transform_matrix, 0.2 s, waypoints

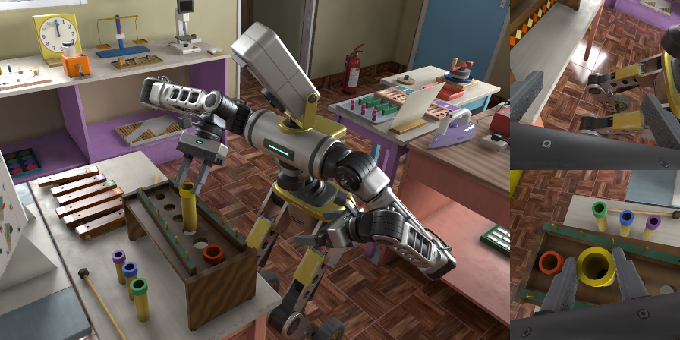R 448 4 1048, 65 17 -74, 26 -97 0, 39. L 245 239 948, -1 -85 -52, -100 -1 3, 110. Base. Camera 921 652 1599, -62 -57 -53, -69 72 4
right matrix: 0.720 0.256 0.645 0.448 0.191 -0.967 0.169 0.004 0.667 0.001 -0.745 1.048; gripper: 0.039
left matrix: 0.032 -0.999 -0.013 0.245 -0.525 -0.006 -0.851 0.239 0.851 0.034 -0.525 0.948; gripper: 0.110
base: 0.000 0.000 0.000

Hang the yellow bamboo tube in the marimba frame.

right matrix: 0.720 0.255 0.645 0.449 0.191 -0.967 0.169 0.003 0.667 0.002 -0.745 1.036; gripper: 0.029
